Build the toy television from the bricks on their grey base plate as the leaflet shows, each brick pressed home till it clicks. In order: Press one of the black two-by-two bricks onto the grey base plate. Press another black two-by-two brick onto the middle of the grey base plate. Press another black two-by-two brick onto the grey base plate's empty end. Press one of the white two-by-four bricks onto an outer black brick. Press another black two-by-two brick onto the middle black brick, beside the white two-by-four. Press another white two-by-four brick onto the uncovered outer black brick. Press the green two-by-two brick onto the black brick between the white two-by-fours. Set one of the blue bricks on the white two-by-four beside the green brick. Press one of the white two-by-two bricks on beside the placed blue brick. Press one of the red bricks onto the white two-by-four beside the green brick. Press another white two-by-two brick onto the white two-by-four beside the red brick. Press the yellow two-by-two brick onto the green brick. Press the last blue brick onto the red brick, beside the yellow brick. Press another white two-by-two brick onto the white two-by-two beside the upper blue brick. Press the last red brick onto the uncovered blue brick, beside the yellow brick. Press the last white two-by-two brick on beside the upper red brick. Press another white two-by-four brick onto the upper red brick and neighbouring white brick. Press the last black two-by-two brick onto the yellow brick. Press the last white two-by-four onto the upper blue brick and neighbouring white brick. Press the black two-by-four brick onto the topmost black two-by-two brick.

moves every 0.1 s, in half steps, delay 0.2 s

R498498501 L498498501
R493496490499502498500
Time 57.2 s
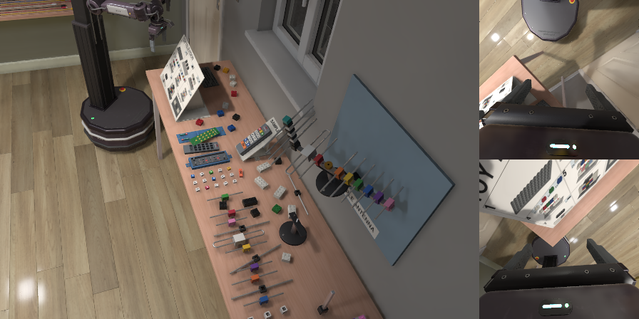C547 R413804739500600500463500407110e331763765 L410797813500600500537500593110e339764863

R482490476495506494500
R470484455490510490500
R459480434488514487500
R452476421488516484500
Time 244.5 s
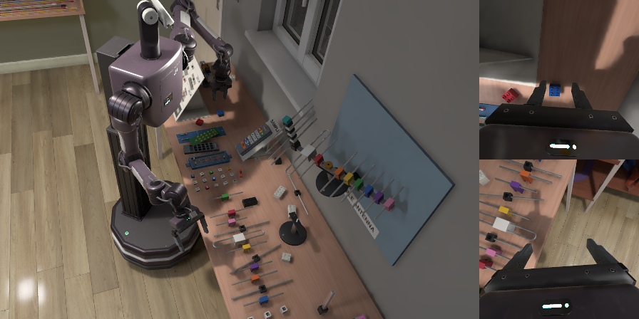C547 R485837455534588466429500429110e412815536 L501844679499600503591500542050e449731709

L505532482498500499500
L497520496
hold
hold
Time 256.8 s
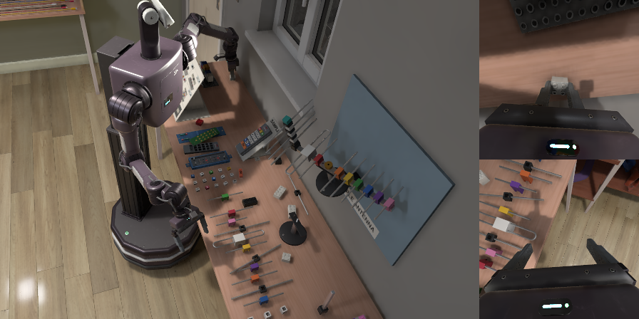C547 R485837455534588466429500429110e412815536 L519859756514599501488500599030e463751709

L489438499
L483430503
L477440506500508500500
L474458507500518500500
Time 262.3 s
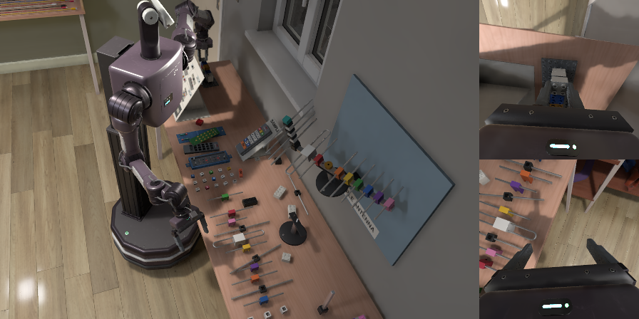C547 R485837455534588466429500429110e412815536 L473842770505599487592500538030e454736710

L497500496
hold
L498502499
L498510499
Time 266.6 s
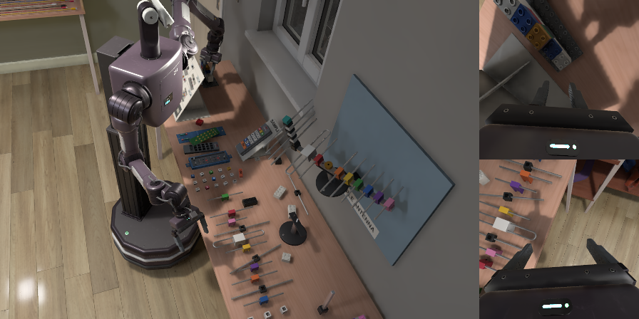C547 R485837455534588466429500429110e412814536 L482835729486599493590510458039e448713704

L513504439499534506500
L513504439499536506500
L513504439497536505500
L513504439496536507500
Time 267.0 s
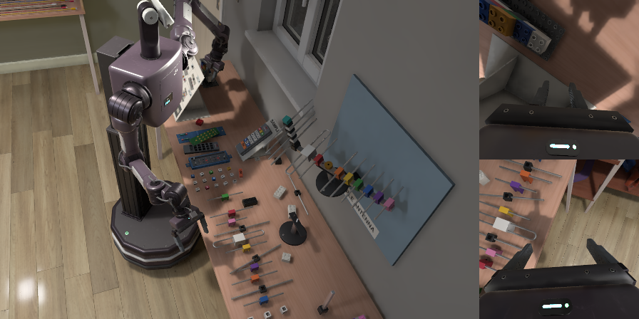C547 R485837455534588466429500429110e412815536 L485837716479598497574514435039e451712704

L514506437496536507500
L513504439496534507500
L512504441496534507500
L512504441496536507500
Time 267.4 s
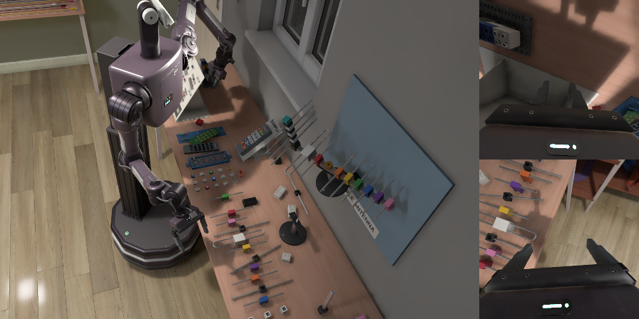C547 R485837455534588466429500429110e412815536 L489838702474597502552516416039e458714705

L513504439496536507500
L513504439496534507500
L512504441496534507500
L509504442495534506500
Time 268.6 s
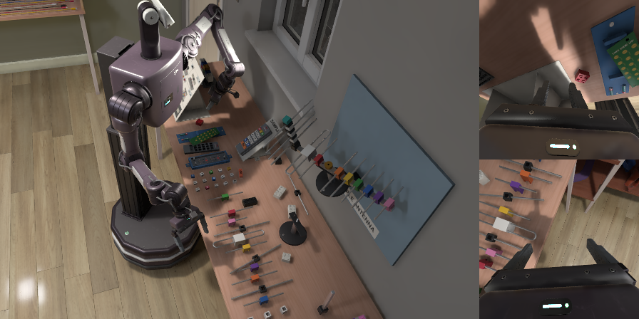C547 R485837455534588466429500429110e412815536 L486841661463591516474506404039e484736705

L460526464496516504500
L483530485
L495520497
hold
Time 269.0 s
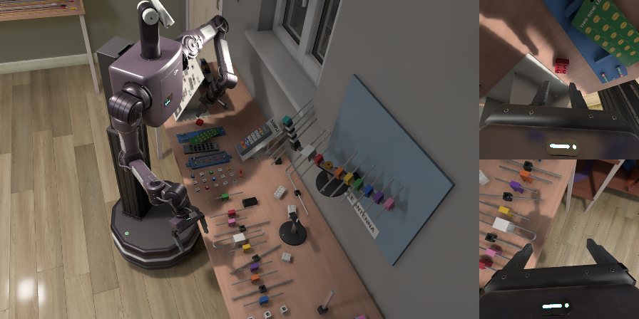C547 R485837454534588466429500429110e412815536 L476845651461590519457501410039e492748701

hold
hold
L502512496500500500506
L507526495
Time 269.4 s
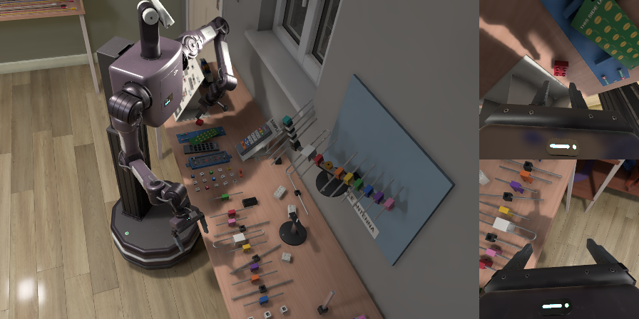C547 R485837455534588466429500429110e412815536 L475847651461590519458500409039e492749700

L506536496500502500500
L504540496
L502534496e513518488
L498524499e511508492
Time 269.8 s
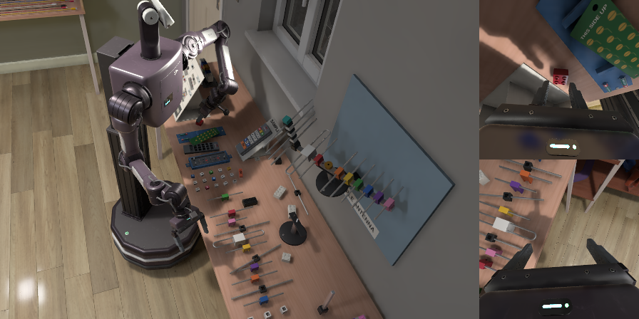C547 R485837454534588466429500429110e412815536 L477854650461590519457500410039e494753699

L501512498
hold
hold
L497500501500500500475
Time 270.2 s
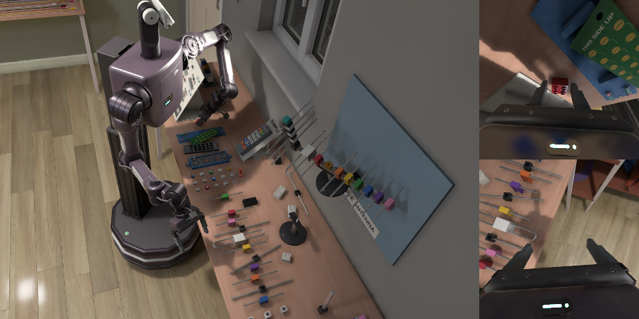C547 R485837454534588466429500429110e412815536 L477858650461590519457500410045e496756697

hold
hold
hold
hold
hold
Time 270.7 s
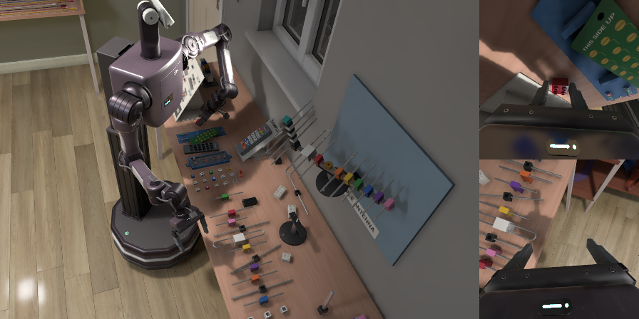C547 R485837455534588466429500429110e412815536 L477859650461590519457500410033e496756697

L498498499
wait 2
L498478499
L498458499
L502452505500498500500
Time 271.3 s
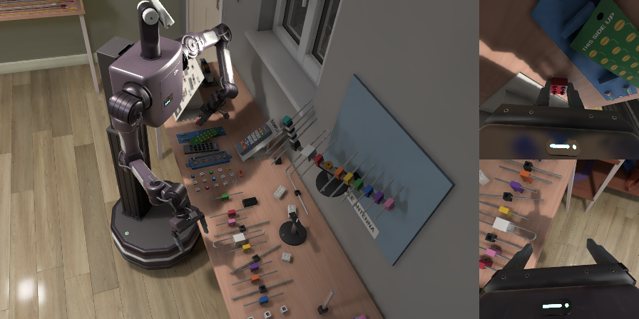C547 R485837454534588466429500429110e412815536 L477858650461590519457500410030e496756697

L507454513500494500500
L510464516501482498500
L515478519502470496500
L520486523503466495500
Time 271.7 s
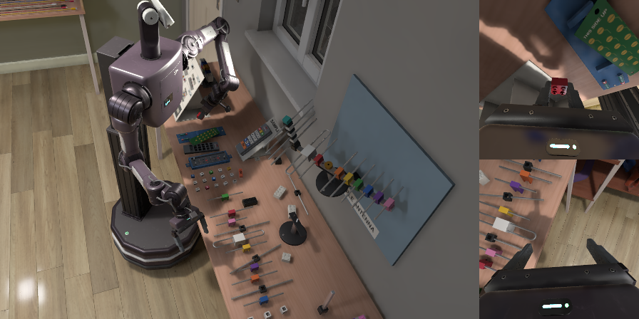C547 R485837454534588466429500429110e412815536 L479848652460590517461500408030e493749700

L522490527503466495500
L524490528501464494500
L524490528501464494500
L524492528501466494500
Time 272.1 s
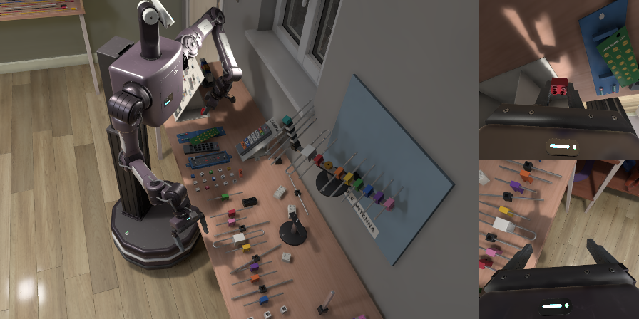C547 R485837455534588466429500429110e412815536 L483845657460591508486503401030e486739704

L523492530501466494500
L523490530501464494500
L524490528501464494500
L524492528501466494500
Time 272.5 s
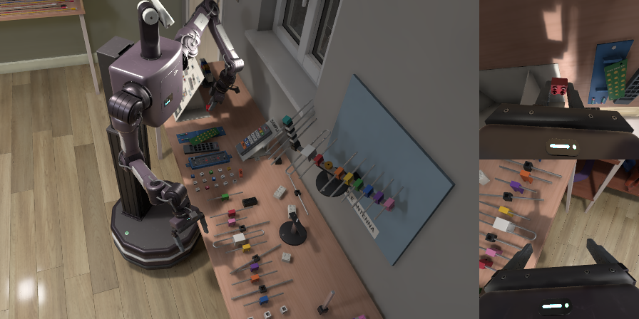C547 R485837455534588466429500429110e412815536 L489843664464593499514504401030e479730706

L524492528499466493500
L526490529499464493500
L526490529499464493500
L526490529499466493500e470486503
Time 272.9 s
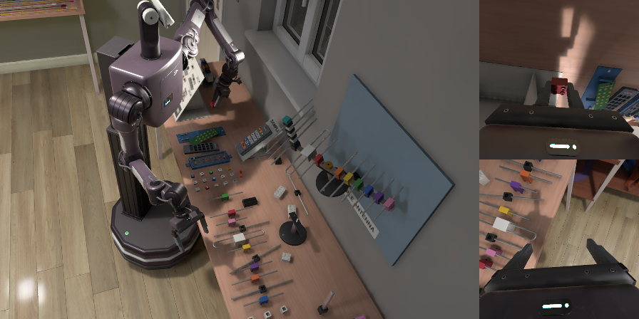C547 R485837455534588466429500429110e412815536 L495841670470595489540502409030e473724706

L526490529498466490500
L523492530498466490500
L520492530497466492500
L521490529497466492500
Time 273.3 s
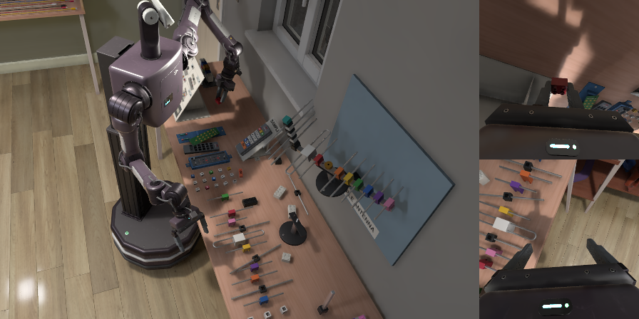C547 R485837455534588466429500429110e412815536 L502840677480596481564498423030e466720707

L517490529497466492500
L514492530498466490500
L512492530496466489500
L509490531496466491500
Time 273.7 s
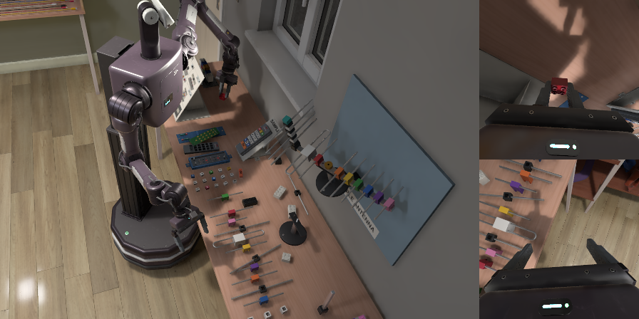C547 R485837455534588466429500429110e412815536 L506838684492597475581492443030e460717706

L507490535495468493500e467502499
L502490546495470497500
L493488559493472501500
L479486572489472504500
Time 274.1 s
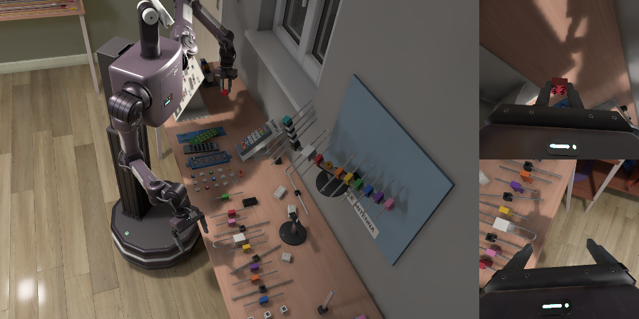C547 R485837455534588466429500429110e412815536 L509836692505596471593485465030e452716706

L466486581488470505500
L455486585488468505500
L450486587490466506500
L450486587491466509500
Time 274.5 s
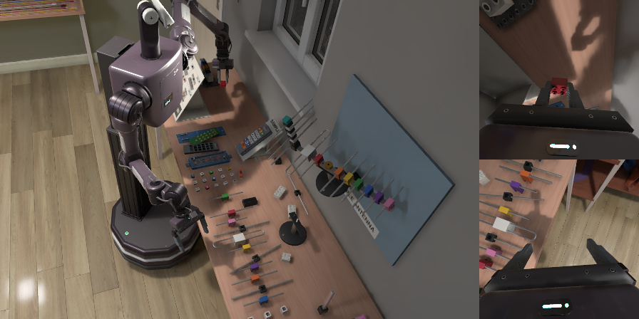C547 R485837455534588466429500429110e412815536 L504834709509593465598486489030e448715705

L448486586491468509500
L448488586492468507500
L448490586492466507500
L452496581494468508500
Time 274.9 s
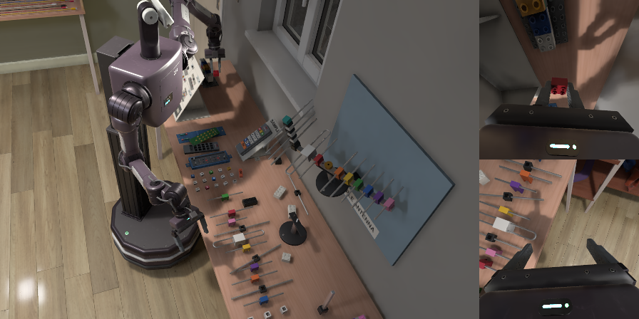C547 R485837455534588466429500429110e412815536 L492831728513591461599493515030e447716705

L459504569496472509500
L475518541497484505500
L489528517
L496518503
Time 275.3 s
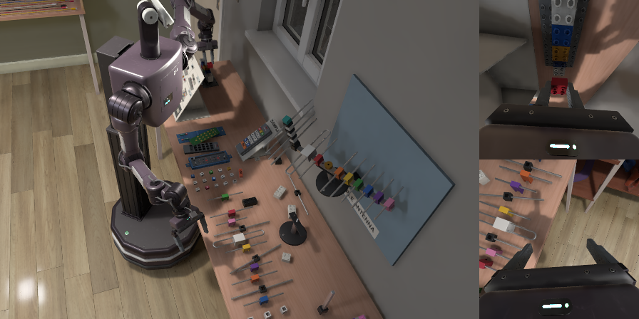C547 R485837455534588466429500429110e412815536 L483831745517590460593500538030e449722707

hold
hold
hold
L498500499
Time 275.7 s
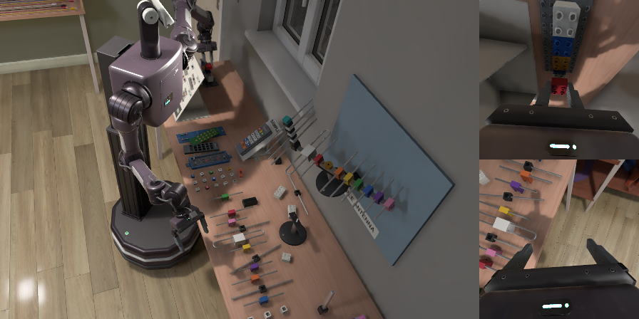C547 R485837455534588466429500429110e412815536 L482835746517590460592500538030e451725708

hold
hold
hold
L498512504
L496524507
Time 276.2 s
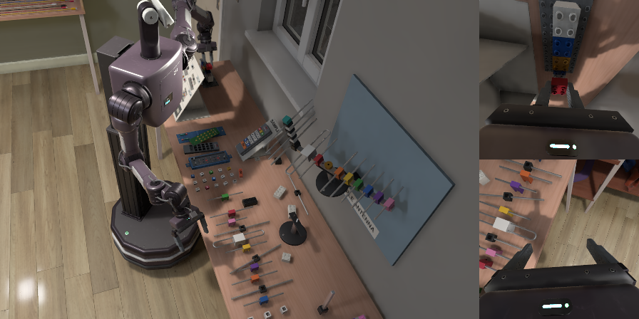C547 R485837455534588466429500429110e412815536 L482835746517590460593500538030e451725708

L496526509
L496522507
L496516503
L498510499
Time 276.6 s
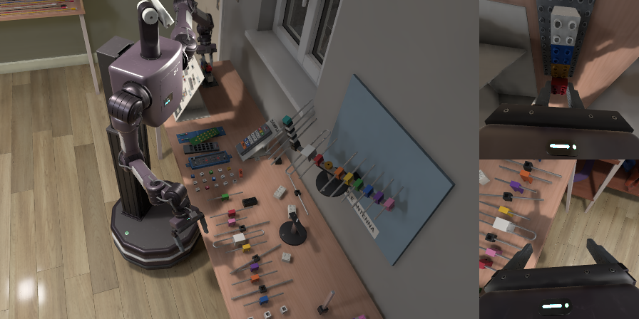C547 R485837455534588466429500429110e412815536 L482839748517590460593500538030e452729709

hold
hold
hold
hold
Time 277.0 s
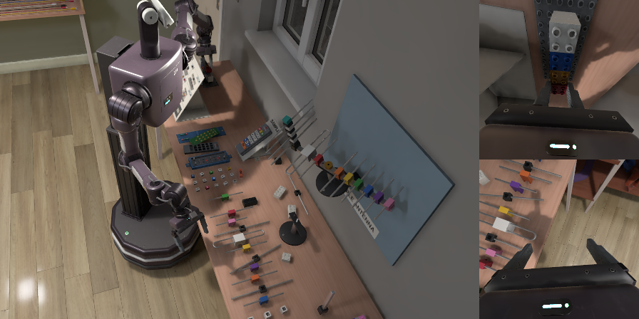C547 R485837454534588466429500429110e412814536 L482841748517590460593500538030e453732709

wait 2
L498498499
L498496499
L496496498
hold
L496498498
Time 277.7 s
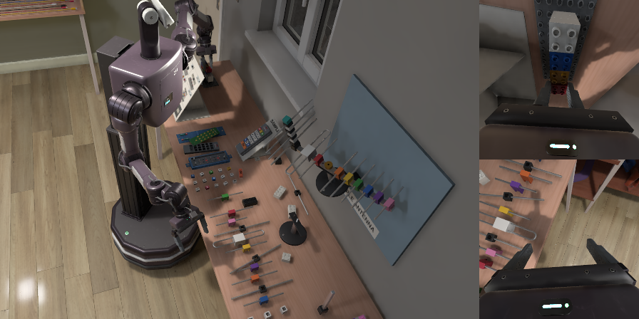C547 R485837455534588466429500429110e412815536 L482841748516590460593500538030e453731709

L496500498
L499502497
L498502499
L499508497
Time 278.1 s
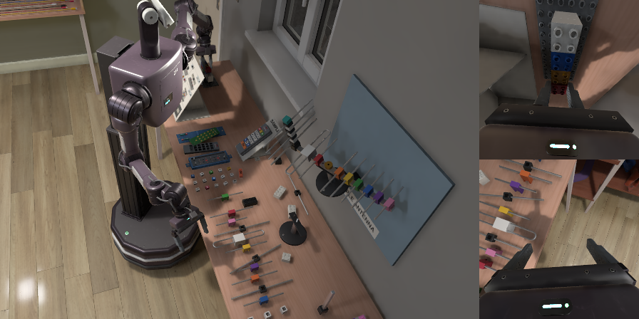C547 R485837455534588466429500429110e412815536 L481841748517590460592500538030e453731709

L500516496
L500520496
L500522496500500500500
L501524494
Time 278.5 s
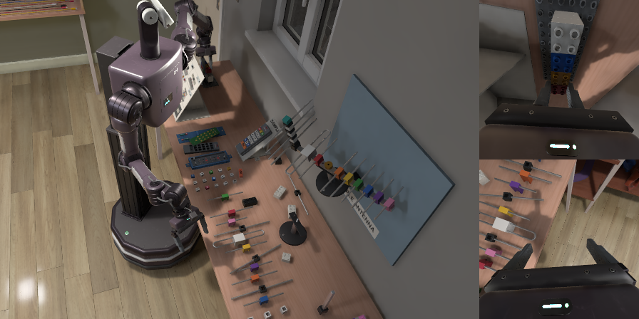C547 R484837454534588466429500429110e412814536 L481842748517590460592500538030e453732709

L501522494
L500512496
L499502497
L500500500
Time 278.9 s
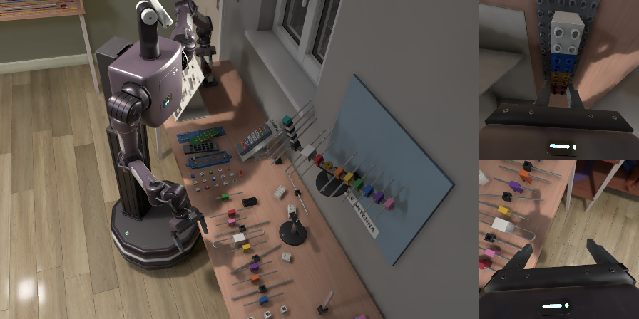C547 R484837454534588466429500429110e412814536 L481843748517590460592500539030e454733709

hold
hold
L497500496
L497500496500500500520
hold
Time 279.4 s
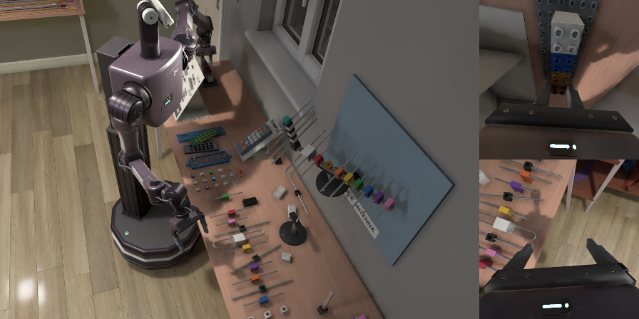C547 R485837455534588466429500429110e412815536 L482843748517590460592500538030e453732709

hold
hold
hold
hold
hold
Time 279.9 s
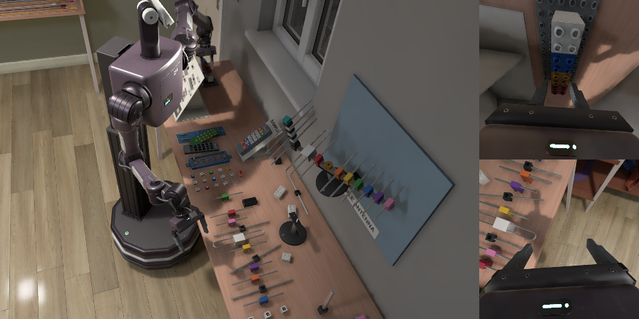C547 R485837455534588466429500429110e412815536 L482843748517590460592500538050e453732709

hold
L498480499
L499460497
L505448485499504497500
L518448469501510494500
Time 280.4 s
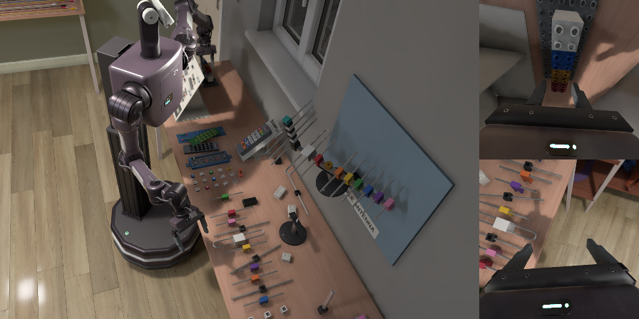C547 R485837455534588466429500429110e412815536 L482840748517590460592500538050e453731709

L536468446504518488500e476466490
L549492429505526485500e471482492
L556506421506528483500e472488493
L557508419506528483500
